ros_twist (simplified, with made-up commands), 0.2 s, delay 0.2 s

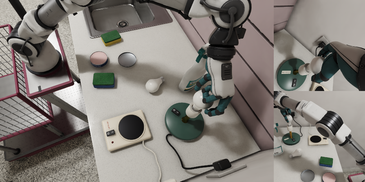R 753 -675 221, -23 3 -97, -12 -99 -1, 63, tips 15 7 124, 24 85 125, 6 85 125, -10 42 58. Camera 471 -779 657, 22 42 -88, 91 -41 3

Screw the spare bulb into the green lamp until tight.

twist: {linear: {x: -0.003, y: 0.001, z: 0.003}, angular: {x: -0.01, y: 0.00, z: 1.90}}
gripper: {position: 0.066}
thumb: {thumb_x: 0.000, thumb_y: 0.000, thumb_z: 0.000}
index: {index_x: 0.000, index_y: 0.000, index_z: 0.000}
middle: {middle_x: 0.000, middle_y: 0.000, middle_z: 0.000}
ring: {ring_x: 0.000, ring_y: 0.002, ring_z: 0.006}
